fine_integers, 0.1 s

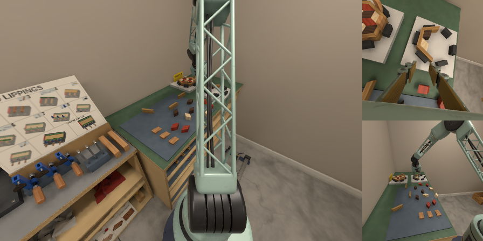R 498 -795 113, -9 -45 -89, -98 -11 16, 47. Base. Head -52 41. Camera 32 144 600, 47 -59 -66, -79 -62 0
49799,-79518,11262,20489,-17679,3194,4733,0,0,0,-9054,7162

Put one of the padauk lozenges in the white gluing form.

49061,-75013,11162,19670,-16450,2835,4733,-6,5,0,-9047,7166
